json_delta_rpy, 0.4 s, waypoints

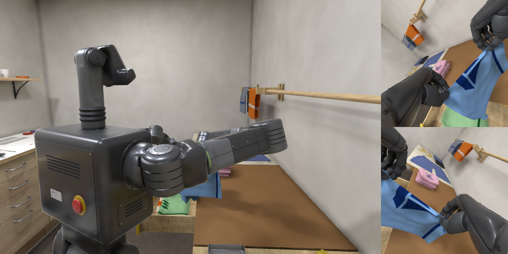R 565 -93 1007, 26 2 -97, 96 7 26, 0, tips 17 44 122, 22 58 125, 4 58 125, -13 53 122, -28 55 110. L 565 89 1008, 25 -7 -97, -93 27 -26, 0, tips 17 -44 122, 21 -59 125, 4 -57 125, -12 -53 122, -27 -55 109. Base. Camera -374 -542 1390, 84 52 -18, 52 -85 -1

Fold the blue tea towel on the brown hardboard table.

{"right": {"position": {"x": -2.1, "y": 3.4, "z": 2.0}, "rotation": {"roll": -0.2, "pitch": -0.1, "yaw": 0.0}, "thumb": {"thumb_x": -0.2, "thumb_y": 10.3, "thumb_z": -4.4}, "index": {"index_x": -0.8, "index_y": -10.3, "index_z": -3.5}, "middle": {"middle_x": 0.3, "middle_y": -4.3, "middle_z": -1.9}, "ring": {"ring_x": 0.0, "ring_y": -0.1, "ring_z": 0.0}, "little": {"little_x": 0.2, "little_y": 0.9, "little_z": 0.0}}, "left": {"position": {"x": -2.1, "y": 3.4, "z": 0.0}, "rotation": {"roll": -0.2, "pitch": 0.0, "yaw": 0.0}, "thumb": {"thumb_x": 0.7, "thumb_y": -12.0, "thumb_z": -5.1}, "index": {"index_x": -0.8, "index_y": 11.0, "index_z": -4.1}, "middle": {"middle_x": 0.3, "middle_y": 4.6, "middle_z": -2.0}, "ring": {"ring_x": 0.0, "ring_y": 0.1, "ring_z": 0.0}, "little": {"little_x": -0.1, "little_y": -0.8, "little_z": 0.0}}, "base": {"forward": -8.2, "left": 67.1, "turn_left": -6.3}}
